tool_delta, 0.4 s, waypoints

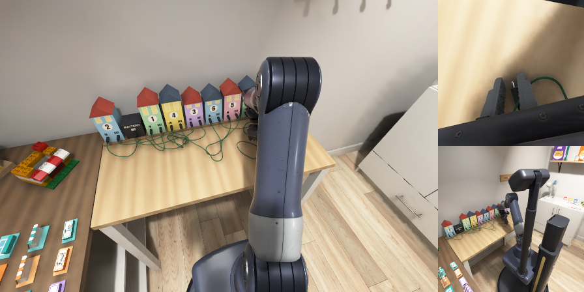R 190 583 512, 31 91 -28, -68 0 -73, 20. Base. Head -16 48. Camera 601, 0 74 67, 100 0 0

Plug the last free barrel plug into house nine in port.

R479500494499500500500 B500500500
